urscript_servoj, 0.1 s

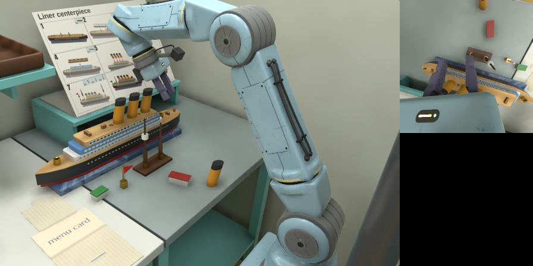R joints -4 26 -7 79 -57 129 -74, 505 -44 208, -46 -21 -86, -42 91 0, 37. Torso joints 334. Camera -53 577 571, 50 -71 -49, -79 -61 6
servoj([-0.0695, 0.4460, -0.1149, 1.3725, -0.9985, 2.2531, -1.2893])
rq_move(124)
set_torso([0.334])

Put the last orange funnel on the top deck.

servoj([-0.0477, 0.4161, -0.1529, 1.4351, -0.9165, 2.2711, -1.1275])
